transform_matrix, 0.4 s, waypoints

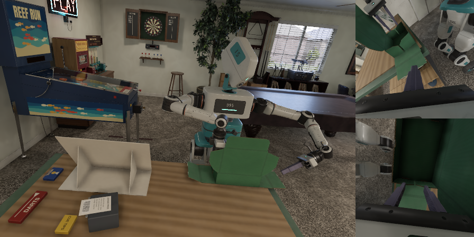R 441 -120 910, 0 0 -100, 100 -3 0, 63. L 422 308 868, 3 -81 -58, -89 24 -39, 0. Base. Camera 1368 -394 1548, -92 4 -38, 1 100 9
right matrix: 0.028 1.000 0.005 0.441 1.000 -0.028 0.004 -0.120 0.004 0.005 -1.000 0.910; gripper: 0.063
left matrix: -0.457 -0.889 0.032 0.422 -0.529 0.243 -0.813 0.308 0.715 -0.388 -0.581 0.868; gripper: 0.000
base: 0.000 0.000 0.000

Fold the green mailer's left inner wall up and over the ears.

right matrix: 0.027 1.000 -0.002 0.442 1.000 -0.027 0.002 -0.120 0.002 -0.002 -1.000 0.904; gripper: 0.064
left matrix: -0.578 -0.815 -0.025 0.433 -0.396 0.308 -0.865 0.329 0.713 -0.490 -0.501 0.828
